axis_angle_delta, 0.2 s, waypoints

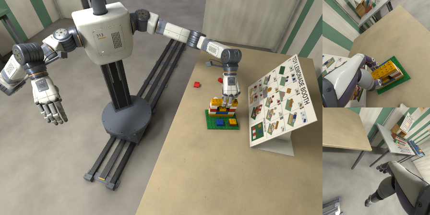R 538 -315 274, 0 0 -100, 100 0 0, 96, tips 15 -12 123, 21 106 124, 4 106 125, -13 107 122, -28 104 102. L 697 388 108, 5 -1 -100, -88 46 -4, 25, tips 14 -25 124, 24 -66 125, 5 -66 125, -10 -43 56, -22 -42 51. Base. Camera 1154 -161 838, -60 26 -76, 44 90 -3

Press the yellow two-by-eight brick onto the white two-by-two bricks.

right position: 0.1 0.0 -0.1; rotation: -0.32 0.95 -0.02 0.1
left position: 0.0 0.0 -2.3; rotation: 0.18 0.98 -0.13 0.5; gripper: 1.0; thumb: 0.3 -3.4 -1.3; index: -0.3 1.5 -0.5; middle: 0.0 1.7 -0.7; ring: 0.0 0.0 0.0; little: 0.0 0.0 0.0
base: 0.0 0.0 0.0
